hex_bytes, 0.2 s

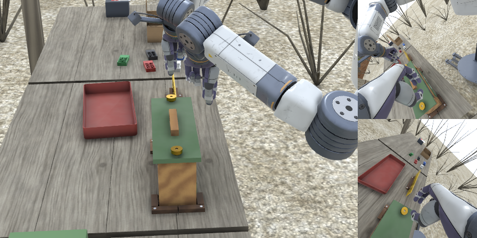R -30 605 1494, 0 100 0, -1 0 100, 25, tips 16 29 122, 23 69 124, 6 71 123, -10 40 65, -21 39 58. L 60 563 1212, 0 100 1, -8 1 -100, 17, tips 16 -35 121, 23 -67 124, 6 -68 123, -10 -40 64, -21 -39 58. Base. Camera 850, -1 45 89, 100 1 0

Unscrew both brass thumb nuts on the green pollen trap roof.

8038028258018039C78A68027B78117FE83081180D82B80E8007FF80A7F380180874A8428888097F8C408AE800800800800800800800800800800800800800800800800800800
